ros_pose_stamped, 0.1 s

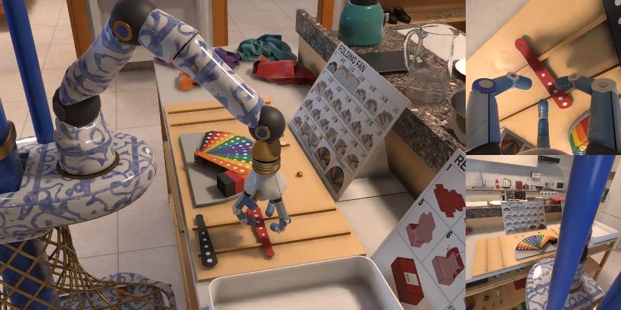R 454 -305 844, 1 0 -100, -45 90 0, 40, tips 0 -28 133, 25 14 133, -24 14 133. Base. Camera 216 -1170 1573, 16 84 -52, 98 -20 -2
pose: {position: {x: 0.4536, y: -0.3054, z: 0.8441}, orientation: {x: -0.229, y: 0.973, z: 0.001, w: 0.003}}
gripper: {position: 0.0403}
thumb: {thumb_x: 0.0000, thumb_y: -0.0283, thumb_z: 0.1325}
index: {index_x: 0.0246, index_y: 0.0144, index_z: 0.1325}
middle: {middle_x: -0.0241, middle_y: 0.0136, middle_z: 0.1325}
base: {forward: 0.0000, left: 0.0000, turn_left: 0.000}

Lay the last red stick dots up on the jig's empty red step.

pose: {position: {x: 0.4536, y: -0.3053, z: 0.8410}, orientation: {x: -0.228, y: 0.974, z: 0.001, w: 0.003}}
gripper: {position: 0.0408}
thumb: {thumb_x: 0.0000, thumb_y: -0.0276, thumb_z: 0.1326}
index: {index_x: 0.0245, index_y: 0.0143, index_z: 0.1324}
middle: {middle_x: -0.0242, middle_y: 0.0143, middle_z: 0.1327}
base: {forward: 0.0002, left: -0.0001, turn_left: 0.000}
